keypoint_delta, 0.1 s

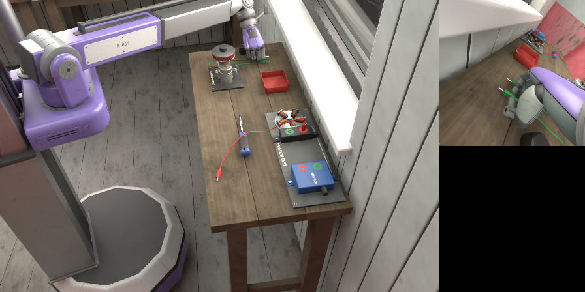R 113 953 1394, 13 99 3, 21 0 -98, 0, tips 18 36 103, 19 58 103, 6 36 86, -9 31 77, -18 32 69. Camera 950, -4 72 69, 100 6 0

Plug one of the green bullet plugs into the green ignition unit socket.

R500492500t500504499i500497498m500499498r500499497l501500498
